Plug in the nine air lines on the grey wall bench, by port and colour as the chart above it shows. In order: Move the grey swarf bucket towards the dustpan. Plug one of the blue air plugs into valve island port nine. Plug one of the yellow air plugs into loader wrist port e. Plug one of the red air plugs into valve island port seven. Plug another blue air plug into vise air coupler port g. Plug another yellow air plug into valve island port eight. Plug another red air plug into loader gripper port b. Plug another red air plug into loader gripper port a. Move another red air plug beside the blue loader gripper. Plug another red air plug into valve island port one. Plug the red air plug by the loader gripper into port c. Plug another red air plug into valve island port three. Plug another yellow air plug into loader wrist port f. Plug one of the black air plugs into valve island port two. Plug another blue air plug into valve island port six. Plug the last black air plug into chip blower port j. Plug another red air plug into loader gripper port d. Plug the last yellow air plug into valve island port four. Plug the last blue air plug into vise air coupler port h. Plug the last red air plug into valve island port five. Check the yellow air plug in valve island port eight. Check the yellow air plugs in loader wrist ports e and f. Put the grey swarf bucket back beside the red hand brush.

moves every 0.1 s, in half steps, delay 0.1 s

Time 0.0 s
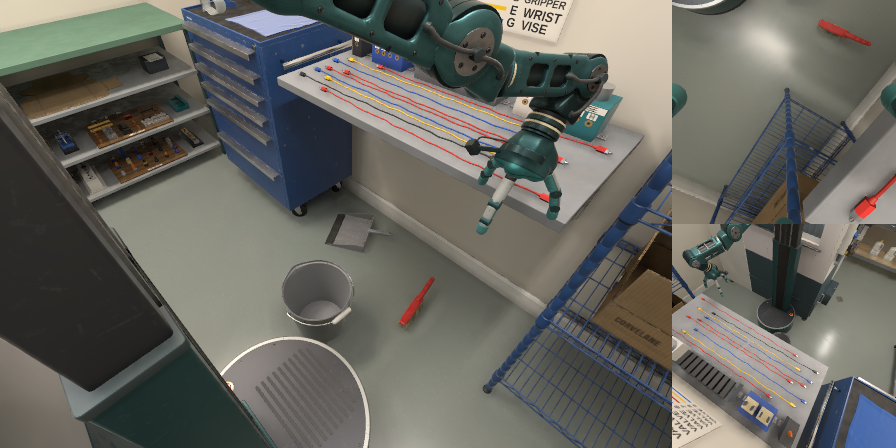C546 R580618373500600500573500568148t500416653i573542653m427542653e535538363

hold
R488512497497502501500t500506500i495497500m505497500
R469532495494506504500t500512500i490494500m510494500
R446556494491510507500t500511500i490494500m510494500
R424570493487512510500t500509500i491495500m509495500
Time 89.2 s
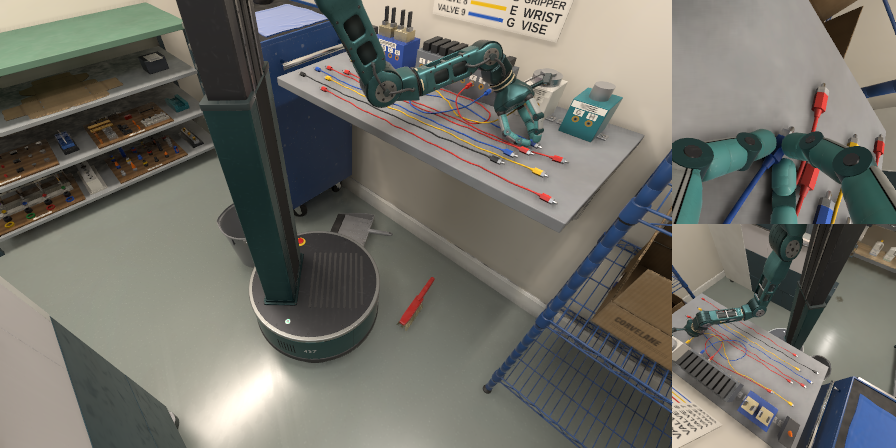C546 R623624441539560430438461432009t500484651i506503653m486508652e525592457

R498510499t500527483i468482467m534480472
Ri470483470m530483475
Rm531482473
hold
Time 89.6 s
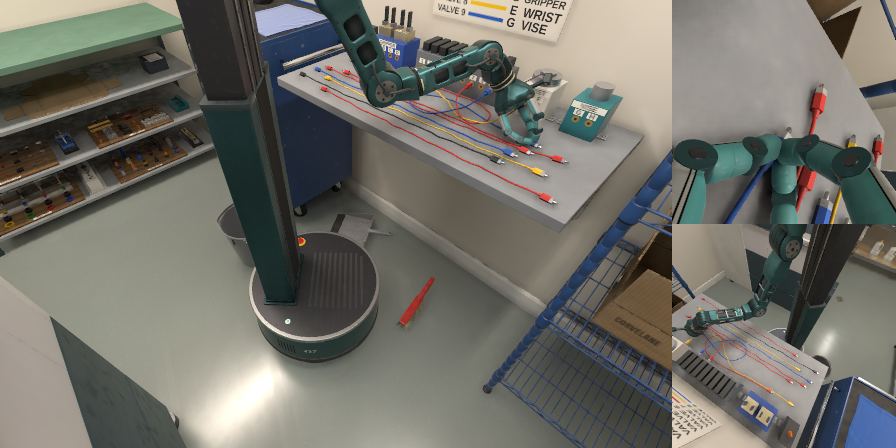C546 R623624441539560430438461432000t500489649i502501649m490506650e525592457

Ri472484473m531482473
hold
Ri490494494
Ri514508508
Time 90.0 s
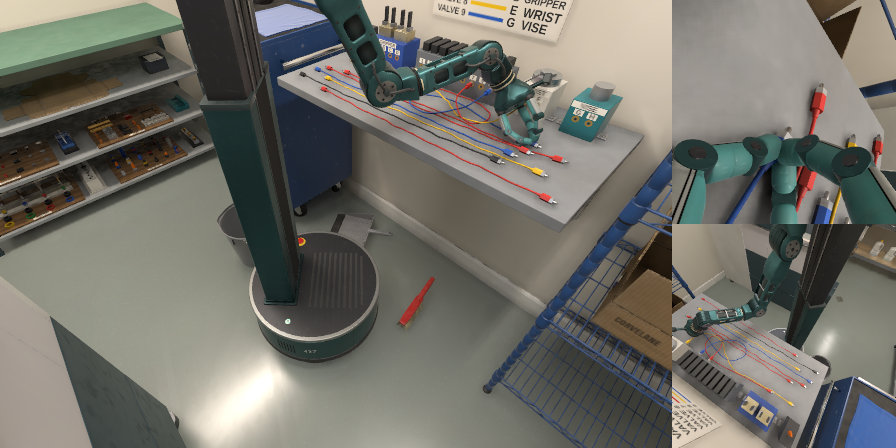C546 R623624441539560430438461432000t500489649i502501649m490506650e525592457

Ri518510508
Ri510506505
Rt500521486i500500499
Ri494496497
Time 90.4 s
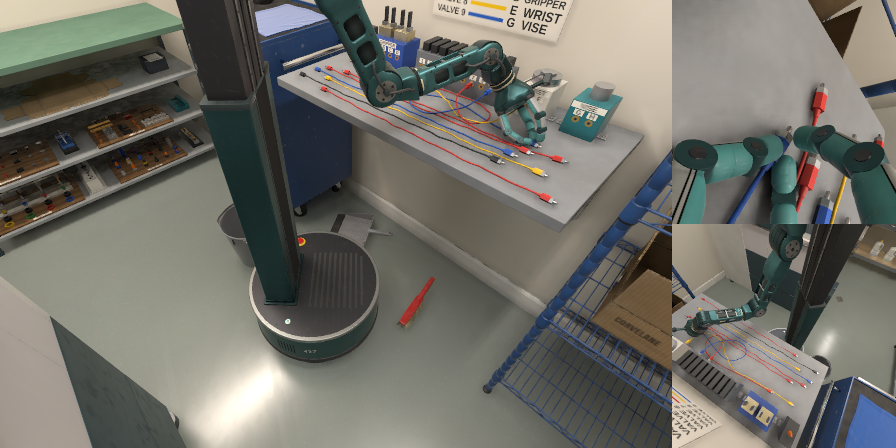C546 R623624441539560430438461432009t500490649i515509656m490506650e525592457

hold
hold
hold
hold
R500494500
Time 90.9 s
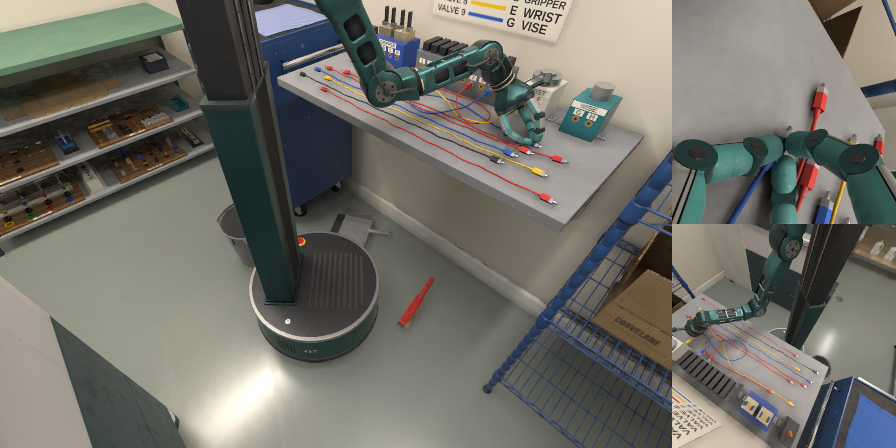C546 R623624441539560430438461432005t500490649i509505653m490506650e525592457

R498476499
R501462498
R500462500
R500474500
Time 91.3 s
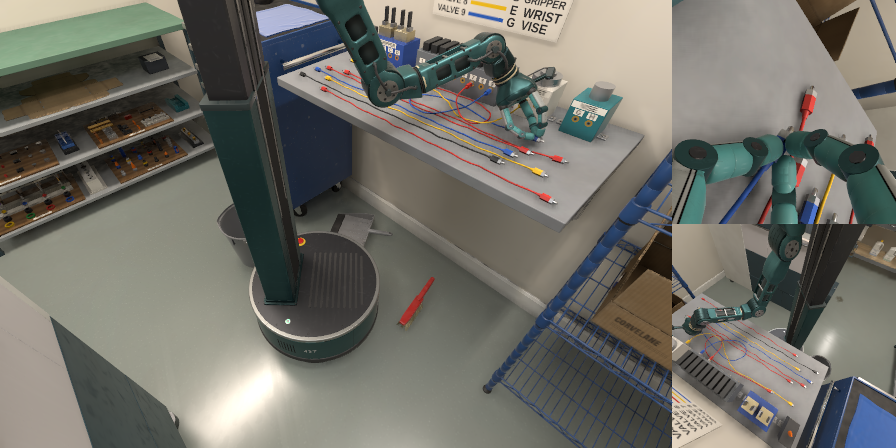C546 R622619441538561430439460432005t500490649i509505653m490506650e526592457

hold
hold
hold
hold
